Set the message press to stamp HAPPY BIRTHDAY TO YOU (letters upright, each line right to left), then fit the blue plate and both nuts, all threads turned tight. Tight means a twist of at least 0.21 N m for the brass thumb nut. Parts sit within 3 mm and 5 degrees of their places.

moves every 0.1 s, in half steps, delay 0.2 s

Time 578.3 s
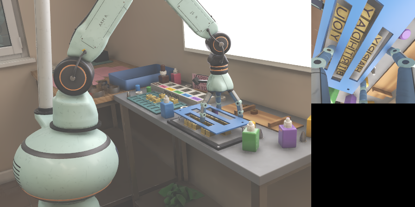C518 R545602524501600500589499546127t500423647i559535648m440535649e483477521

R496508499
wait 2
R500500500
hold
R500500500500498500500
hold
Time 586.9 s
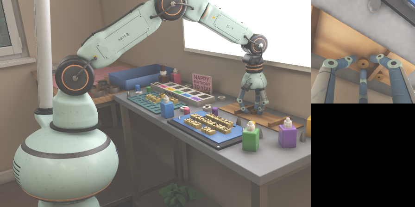C518 R581609546501600500454500589033t500477647i522513647m478513647e506505531

Rt500499500i495498500
Rt500503499i497499499m503498499
Rt500506497i493496496m507496496
Rt500510496i489494494m512493494
R500490500i489494494m512493493
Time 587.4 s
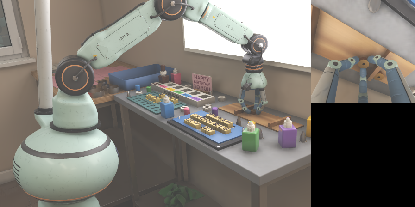C518 R581609546501600500454500589025t500481647i518510647m482510647e506505531

R500472500
R497460492
R490456479i489495495m511494495
R487466474500508500500
R488484478500524500500t500510496i487494494m512493494
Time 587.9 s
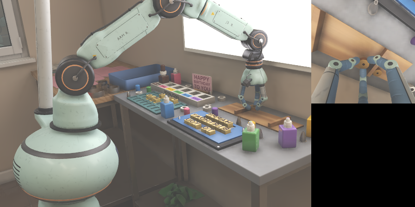C518 R581603545501600500454501589022t500482646i518509646m483510646e503500529

R491498481500534500500m513493494
R492500479500536500500
R490500477500538500500
R488500478500538500500
R488500478500536500500
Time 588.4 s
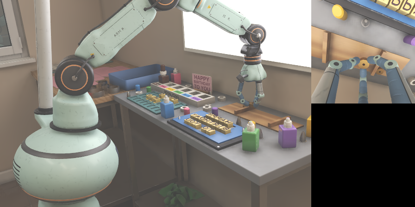C518 R578599539501600500478500598022t500483646i518510646m483510646e501495526

R490498477500536500500t500506497i492497496m509495496
R489500475500536502500
R488500476500536502500
R488500478500538500500i491497497
R490498477500538500500
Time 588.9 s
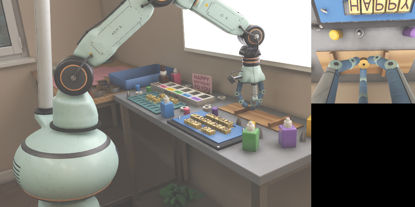C518 R575600532501600500513500599023t500483646i518510646m483511646e499492524

R490500477500536500500
R490500477500536500500
R488500478500536500500i490496495
R489500475500536500500m510495495
R489500475500536500500t500507497i490495495
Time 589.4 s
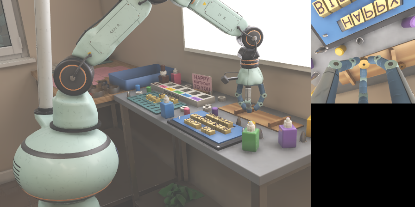C518 R572599526501600500546500589023t500483646i518511646m483511646e497490521

R488500478500536500500m511494495
R488500478500538500500
R490500477500538500500
R490500477500536500500
R488500478500536500500
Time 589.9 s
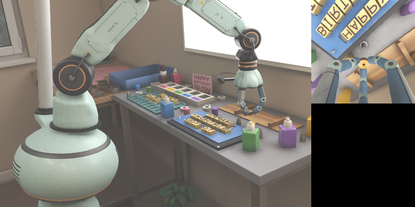C518 R568600520501600500574499567023t500483646i518510646m483511646e496487518

R488498478500536500500
R490500477500536500500
R492500479500536500500
R491500483500538500500i489496496
R491498483500538500500
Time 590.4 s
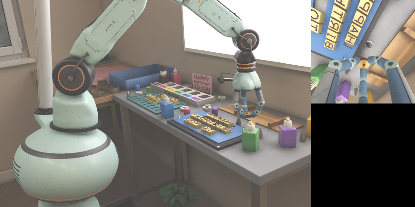C518 R565600514501600499592499538023t500483646i518510646m483511646e494485516

R491498481500538500500
R490500479502536500500
R491502481502536500500
R493500481500536500500m512494495
R493500483500536500500t500508496i489496495
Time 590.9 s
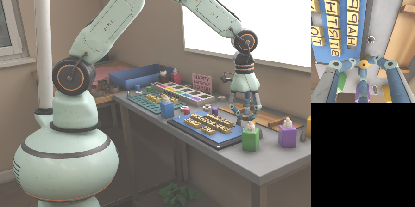C518 R563600509501600500600499503023t500483646i517511646m483511646e493484514

R491500485500536500500i488495495m512494494
R491500485500538500500
R494498487500536500500m513493494
R496500489500536500500i487495494
R496502491500536500500
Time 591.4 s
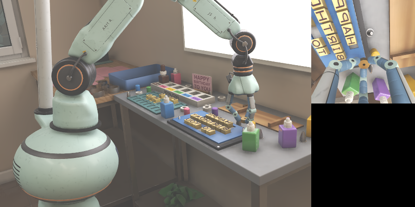C518 R561600505502600500595498468022t500483645i518511646m483511646e492483512

R495502493500534502500t500508496m513493493
R495506493500524500500
R496516491500512500500
R497518492
hold
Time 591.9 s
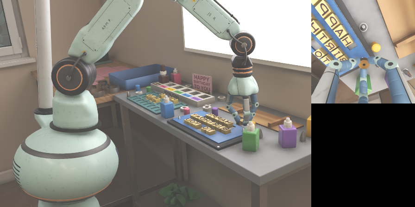C518 R559601502501600500582499443022t500483645i517511646m483511646e492483511

hold
hold
R498500500500500498500
R496500503501500494500
R496502503501500494500
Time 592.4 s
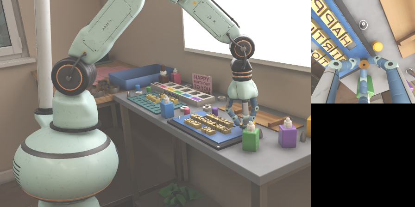C518 R559603501502600500582498443022t500483645i517511646m483511646e492483511

R498506502
R500510500
R500510500
R500508500
R500508500
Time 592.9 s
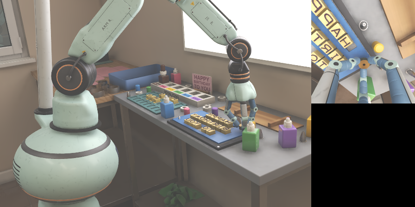C518 R559604502504600500582496443022t500484645i517511646m483511646e492483511

R500506500
hold
R500500500t500508497i487494494m514494494
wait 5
R500500502500514498500
R500500502500528498500t500506497i490495495m511495495
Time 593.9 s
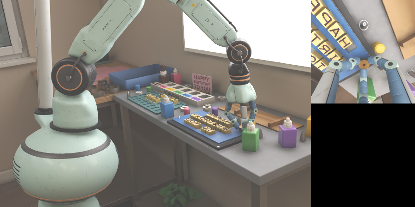C518 R558605502504600500582496443022t500484645i517511646m483512646e492483511

R500500502500522500500t500502500i496499499m504498499
Rt500499500i501501500m499500500
Rt500496500i502502500m497501500
Rt500495500i504503500m495501500
Rt500492501i505503500m494501500
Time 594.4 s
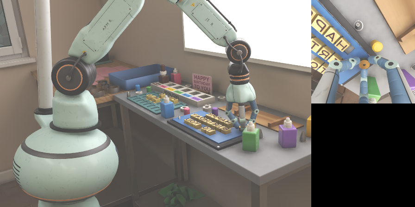C518 R559605502505600499573496432026t500482646i519512646m481513647e492483511

Ri503501500
Rt500496500m498500500
Rt500498500
R502502498500500502500
R503502495501500504500
R503502495501500506500
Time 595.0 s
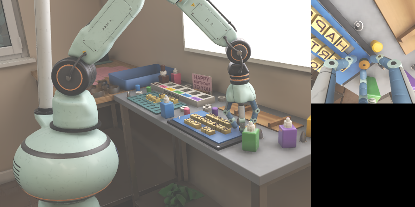C518 R559605502504600499573496432038t500474646i523514646m476514647e493484511

R504502497501498506500
R502504500501486504500t500503499i496497498m505497498
R500504500500474502500t500502500i498498500m503498500
R500502500500480500500t500503499i496497499m504497499
Rt500500501i500500501m500500501
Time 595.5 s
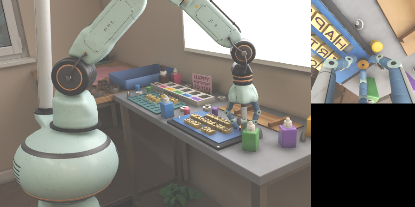C518 R559606501500600500578500438034t500475646i521513646m478513646e495486511

R500500500500498500500t500503499i497498499m504498499
Rt500503501i498499501m503499501
Rt500504501i497498501m503498501
Rt500503501i497499501m503498501
Rt500501499i498499499m502498499
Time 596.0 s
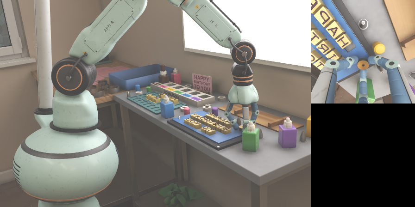C518 R559606501500600500582500443027t500478646i519511646m482511646e495486511

Rt500505497i493496496m507496496
Rt500509495i488493493m512493493
Rt500510495i488493493m513493493
Rt500509496
Ri489493494
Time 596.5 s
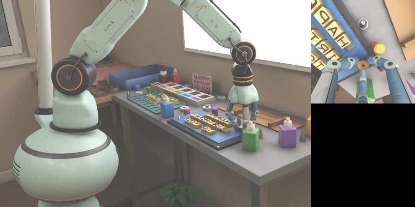C518 R559606501500600500582500443023t500480646i517510646m483510646e495486511

hold
hold
R500498500500544500500
R500498500500590500500
R500498500500606500500
R500498500498606500500
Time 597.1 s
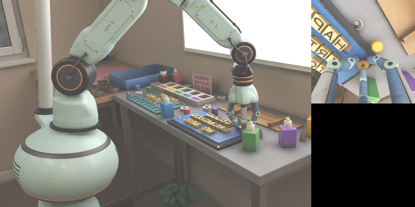C518 R559606501500600500559500419022t500481646i517509645m484510646e495486511

R500498500498606500500
R500498500500608498500i488495494m510492494
R500498500500608498500
R500498500500608500500
R500498500500606500500
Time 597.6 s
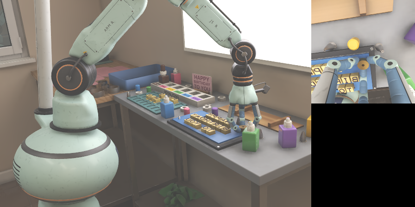C518 R559607501500600500463500407022t500480646i517509645m484510646e495486511

R500498500500608500500t500506497i491497496m508494496
R500498500500608500500t500502499i497499499m503498499
R500498500500592500500t500499500i501500500m499501500
R500498500500516500500t500498500i502501500m498501500
R500500500500438500500
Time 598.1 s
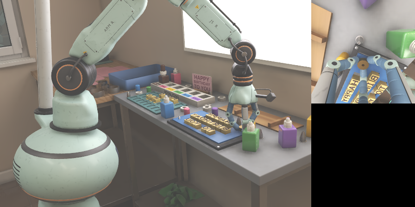C518 R559606501500600500403500477025t500480646i518509646m483511646e495486511

R500500500500402500500
R500500500500394500500
R500500500500394500500t500499500m499501500
R500500500500392500500i501501500m498501500
R500500500500392500500
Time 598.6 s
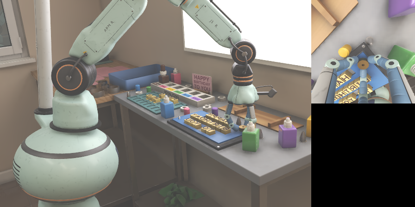C518 R559606501500600500450500414028t500478646i520510646m481511646e495486511

R500500500500394500500t500499501i501502501
R500500500500394500500t500499501
R500500500500392500500t500503501i497499501m503498501
R500500500500392500500t500505500i496498500
R500500500500410500500t500505500i495498500m503497500
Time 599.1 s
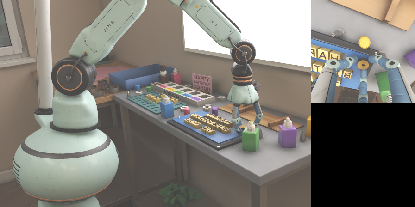C518 R559606501500600499547499412030t500477647i520512647m480512646e494485511

R500500500500482500500t500503499i497498499m503498499
R500500500500562500500t500506497i492495496m508496496
R500502498500600500500t500510495i488492493m513493493
R500500500500608500500t500510495i486493493m513492493
R500500500500608500500
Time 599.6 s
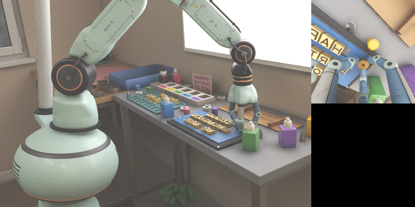C518 R559606501500600499543499410022t500481646i517509646m484510646e494486511

R500500500500606500500m511492494
R500498500500608500500
R500500500500608500500
R500500498500608500500
R500498498500608500500t500507497i490496495m509494496
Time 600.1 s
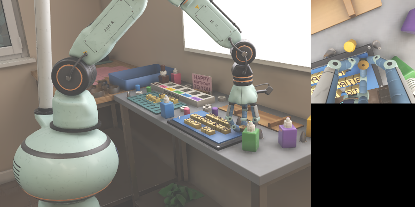C518 R559606501500600500446500416022t500481646i517509646m484510646e495486511

R500498500500606500500t500503499i497499499m503498499
R500500500500592500500t500499500i501501500m499501500
R500500500500518500500t500497500i503502500m498502500
R500500500500438500500m498501500
R500500500500400500500
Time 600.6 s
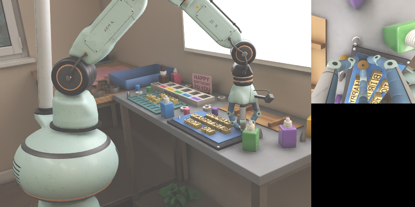C518 R559606501500600500404500474026t500479646i519510646m482511646e495486511

R500500500500394500500t500499500
R500500500500392500500i501500500
R500500500500392500500t500499500i501501500m499501500
R500500500500392500500t500499500m498501500
R500500500500394500500t500499500
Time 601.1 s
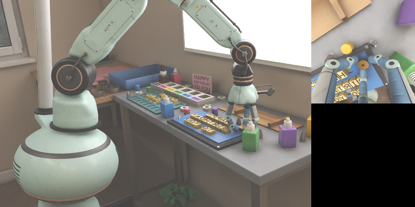C518 R559606501500600500468500405030t500477646i520511646m481512646e495486511

R500500500500394500500
R500500500500392500500t500504500i496498500m504497500
R500500500500392500500m504497500
R500500500500408500500t500504500
R500500500500482500500t500501500
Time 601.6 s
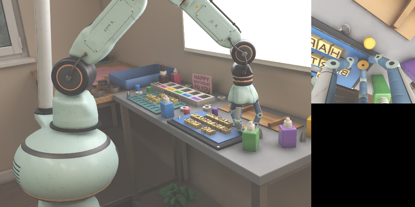C518 R559606501500600499563499422026t500479646i519510646m482511646e495486511

R500500500500562500500t500504498i494496497m507497497
R500500500500600500500t500508496i489493494m512494494
R500500500500608500500t500510495i487493493m512492493
R500500500500608500500t500509496i487494494
R500498500500608500500i488495494
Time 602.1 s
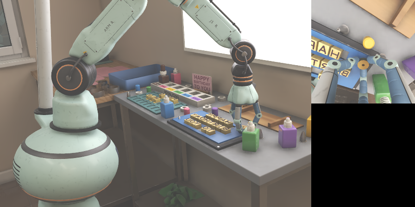C518 R559606501500600499523499403022t500481646i517509646m484510646e495486511

R500498500500606500500
R500498500500608498500
R500498500500606498500
R500498500500606500500t500506497i491496496m508494496
R500498500500606500500t500502499i497499499m503498499
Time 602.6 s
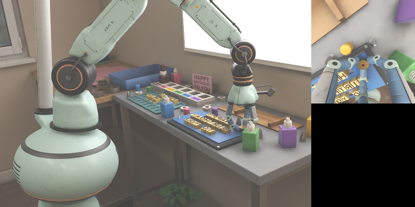C518 R559607501500600500430500429022t500481646i517509645m484510646e494486511

R500498500500594500500t500499500i501501500m499501500
R500498500500518500500t500498500i502501500m498501500
R500500500500438500500t500498500
R500500500500400500500
R500500500500394500500
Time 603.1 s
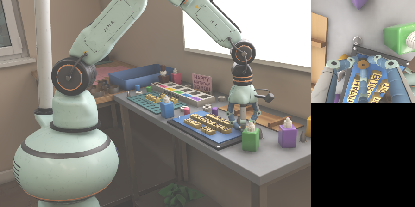C518 R559606501500600500410500457027t500478646i519510646m482511646e495486511

R500500500500394500500
R500500500500392500500i501501500m499501500
R500500500500392500500t500499500m498501500
R500500500500394500500
R500500500500394500500i501501501
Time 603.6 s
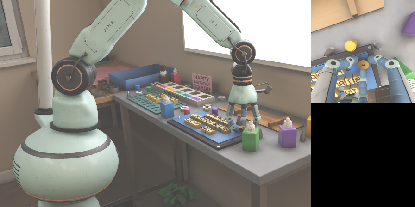C518 R559606501500600500488500401029t500477646i520511646m481511646e494485511

R500500500500392500500t500503501i497499501m503498501
R500500500500394500500
R500500500500400500500t500504500i496498500m504498500
R500500500500438500500t500502499i497498499m503499499
R502502500500478502500t500505497i492495496m508496496
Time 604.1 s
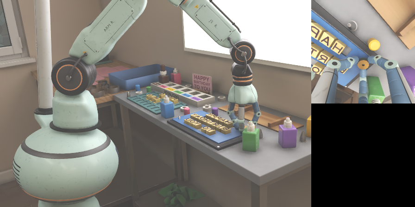C518 R559606501501600500576499435025t500480647i518511647m482510647e494485511

Rt500509496i488492493m513493493
R500500500t500509496i488492493
R498500500500508500500i489493494
R500500500500546498500t500509496
R500498500500586500500
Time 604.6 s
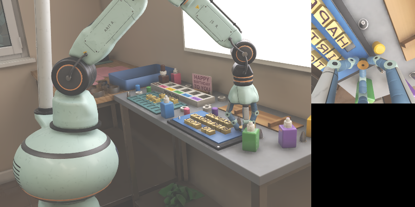C518 R559607501500600500581500441022t500481646i516510646m483509646e495486511

R500498500500604500500t500505498i493496497m507496497
R500500500500606500500t500506497i491495496m508495496
R500498500500606500500t500508497i490495495m510494495
R500498500500606500500t500509496i488494494m511493494
R500500500500608500500
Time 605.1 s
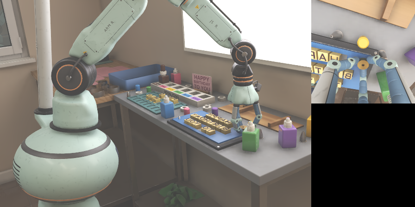C518 R559606501500600500503500400022t500481646i517509646m484510646e495486511

R500498500498608500500
R500498500498608500500
R500498500500606498500t500507497i491496496m508494496
R500498500500606498500t500502499i497498499m503498499
R500498500500592500500t500499500i501500500m499501500
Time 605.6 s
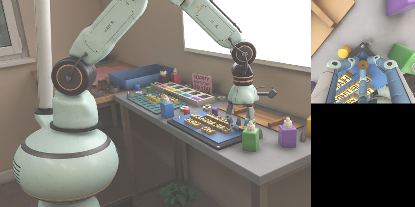C518 R559607501500600500417500444022t500481646i517509646m483509646e495486511

R500500500500518500500t500497500i503501500m498502500
R500500500500438500500
R500500500500400500500
R500500500500392500500m499500500
R500500500500392500500i501501500m499500500
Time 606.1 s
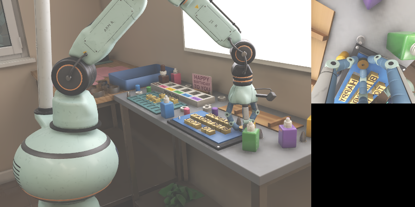C518 R559606501500600500420500440028t500477646i520510646m481511646e494486511

R500500500500394500500t500499500i501502500m498501500
R500500500500394500500
R500500500500394500500t500499501
R500500500500392500500t500499501
R500500500500392500500t500504501i497498501m503498501
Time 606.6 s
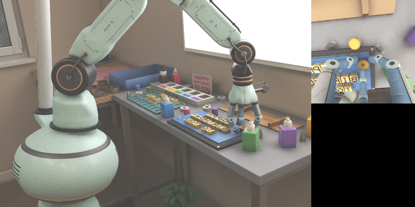C518 R559606501501600500508500400031t500476646i521512646m479512646e494485511

R500500500500392502500t500505500
R500500500500408502500t500505500i496498500m504498500
R500500500500482500500t500502499i497498499m503498499
R500502498500562500500t500506497i493496496m507496496
R500500500500600500500t500510496i488493494m512493494
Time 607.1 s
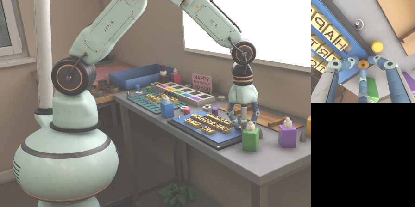C518 R559606501500600500572500431025t500480647i518510647m482510647e494486511

R500500500500608500500t500511495i486493493m512492493
R500500500500606500500
R500500500500608500500m511492494
R500500498498608500500i487494494
R500498498498606500500
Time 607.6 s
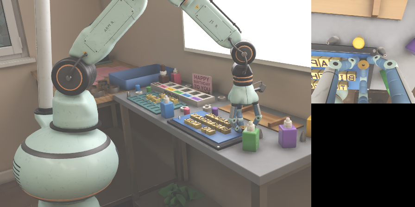C518 R559606501500600500483500401022t500482646i517509646m484510646e495486511

R500500500500608500500
R500500500500608500500t500507497i490496496m508495496
R500498498500608500500t500502499i497498499m503498499
R500500500500592500500t500499500i501500500m499500500
R500500500500518500500t500497500i503501500m497501500
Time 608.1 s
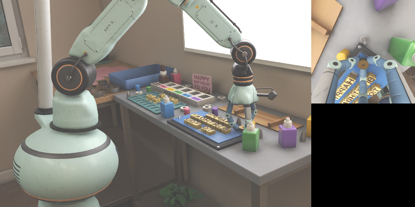C518 R559606501500600500408500461023t500481646i517509646m483510646e495486511

R500500500498438500500t500497500i503502500
R500500500500400500500m498501500
R500500500500394500500i501501500
R500500500500392500500t500499500i501501500
R500500500500394500500t500499500m499501500
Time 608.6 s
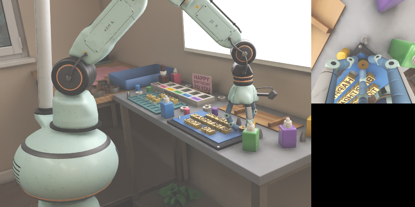C518 R559606501500600500433500425030t500477646i521511646m480511646e495486511

R500500500500392500500t500499500
R500500500500392500500t500499500i500501500
R500500500500394500500
R500500500500394500500t500504500i496498500m503498500
R500500500500392500500
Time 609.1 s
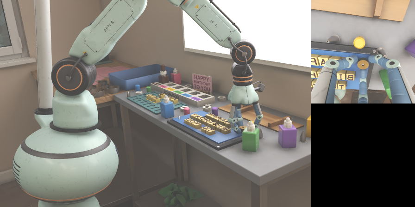C518 R559606501500600499527499404032t500476646i521512646m479512646e494486511

R500500500500406502500t500504500i496498500m504498500
R500500500500482502500t500501500i499500500m501499500
R500500500500562500500t500503499i495497498m504498498
R500500500500600500500t500507496i490494495m509495495
R500500500500608500500t500510495i487493493m512493493
